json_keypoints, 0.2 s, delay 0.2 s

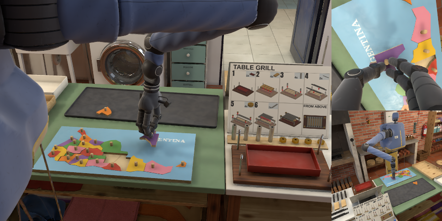R 553 -406 881, -7 7 -99, -86 50 10, 2, tips 0 -13 177, 15 13 179, -15 8 177. Base. Camera -636 -547 1670, 86 5 -50, 5 -100 -2
{"arm": {"points": [562.3, -415.0, 1000.0, 562.6, -411.9, 879.6, 544.1, -401.0, 881.8], "thumb": [0.0, -13.4, 176.8], "index": [15.2, 13.1, 178.9], "middle": [-15.2, 8.4, 177.5]}, "base": [0.0, 0.0, 0.000]}

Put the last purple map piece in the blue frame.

{"arm": {"points": [489.3, -344.8, 997.1, 486.1, -338.2, 876.9, 468.8, -328.6, 879.6], "thumb": [0.0, -9.8, 175.5], "index": [15.2, 8.2, 177.4], "middle": [-15.2, 8.1, 177.3]}}
